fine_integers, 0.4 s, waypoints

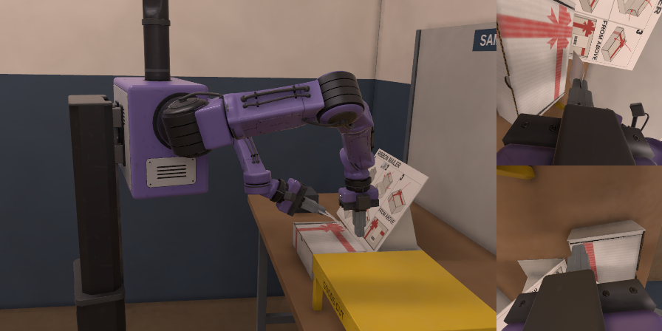R 562 -144 142, 10 -2 -99, -96 25 -11, 0. L 519 -3 161, 88 -22 -42, 41 -11 91, 0. Base. Camera -151 -1120 603, 36 90 -24, 93 -36 2
56196,-14426,14227,-18804,24292,-1274,0,51903,-251,16144,16682,12969,8261,27,0,0,0

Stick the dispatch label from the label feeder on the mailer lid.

56190,-14419,14223,-18788,24306,-1265,47,52421,-288,14121,16692,12967,8250,0,9,0,-4
